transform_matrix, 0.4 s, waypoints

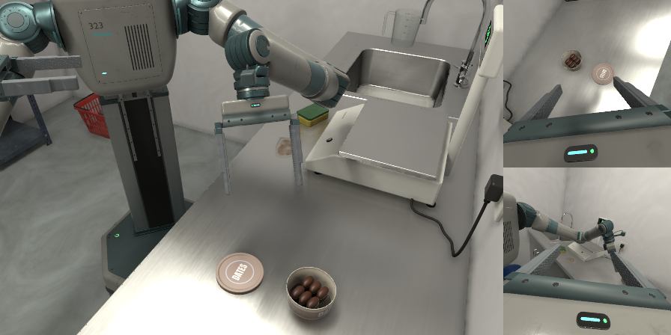R 442 -102 1254, 1 100 -7, 99 0 10, 128. L 688 208 1078, 56 -7 -82, -19 -98 -5, 128. Camera 1230 5 1571, -75 25 -62, 32 95 0
right matrix: -0.102 0.995 0.010 0.442 0.072 -0.003 0.997 -0.102 0.992 0.102 -0.071 1.254; gripper: 0.128
left matrix: 0.803 -0.191 0.565 0.688 -0.186 -0.980 -0.068 0.208 0.567 -0.050 -0.822 1.078; gripper: 0.128

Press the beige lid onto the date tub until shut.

right matrix: -0.103 0.995 0.010 0.442 0.071 -0.003 0.997 -0.103 0.992 0.104 -0.071 1.253
left matrix: 0.878 -0.156 0.452 0.734 -0.139 -0.988 -0.071 0.132 0.458 -0.001 -0.889 0.973
